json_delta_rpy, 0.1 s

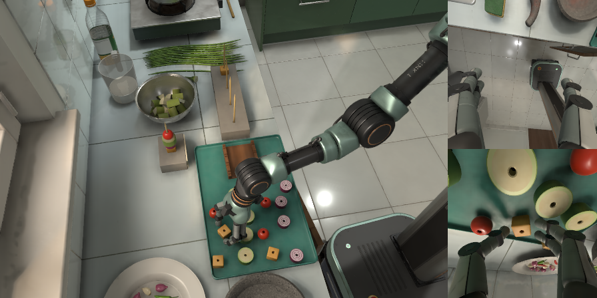R 695 -89 31, 35 12 -93, -31 95 0, 41, tips 0 -30 145, 12 28 147, -12 28 147. L 412 363 277, 0 0 -100, 0 -100 0, 126, tips 0 75 145, 12 -74 147, -12 -74 147. Base. Camera 768 300 1014, -12 -55 -82, -97 25 -3

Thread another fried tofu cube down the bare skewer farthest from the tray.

{"right": {"position": {"x": -0.2, "y": 0.7, "z": 0.3}}}
